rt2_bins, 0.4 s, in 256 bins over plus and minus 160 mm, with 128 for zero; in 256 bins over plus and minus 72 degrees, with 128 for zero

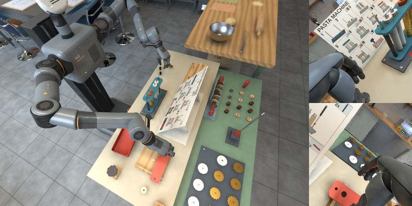R 744 -279 130, -1 0 -100, 100 0 -1, 70, tips 17 4 123, 27 90 125, 6 90 125, -13 40 67. L 507 270 141, 0 0 -100, -94 35 0, 31, tips 17 -23 123, 26 -70 124, 6 -70 125, -13 -40 67. Base. Camera 816 -445 857, -27 46 -85, 90 43 -5

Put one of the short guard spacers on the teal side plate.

0 128 128 128 128 128 128 69 128 128 128 128 128 128 128 128 128 128 128 128 100 173 84 128 128 125 172 128 128 128 128 128 128 128 128 128 128 128 128 128 128 128
